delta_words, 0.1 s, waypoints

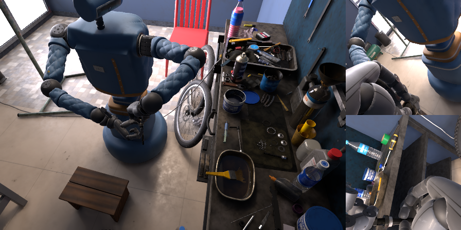R -135 790 590, 97 -3 23, 22 44 -87, 0, tips 17 37 107, 24 52 109, 6 45 63, -14 43 56. L -137 730 590, 1 100 0, 75 -1 -66, 2, tips 16 -39 121, 25 -63 125, 6 -51 120, -13 -40 62. Camera 876, 0 76 65, 100 0 0

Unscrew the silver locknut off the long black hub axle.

R up 2 tipaway 0t506515495i499481482m500499500r500499500 L away 1 ccw 15 close 2t503487496i499513495m500500500r500500499
